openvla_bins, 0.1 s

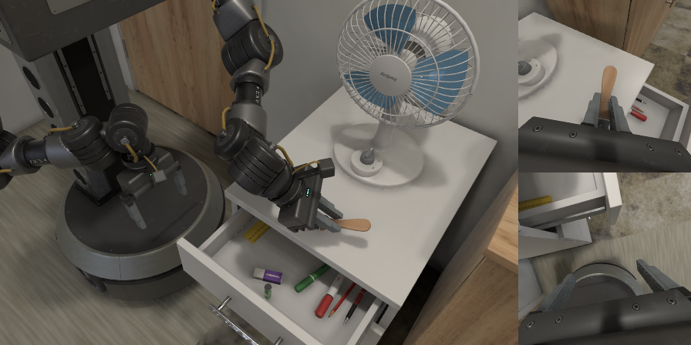R -215 73 877, 15 75 64, -63 57 -53, 110. L 142 92 751, 71 49 51, -23 84 -49, 17. Camera 1272, 1 -67 -74

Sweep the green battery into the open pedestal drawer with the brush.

128 128 128 128 128 128 255 138 131 129 126 128 142 1
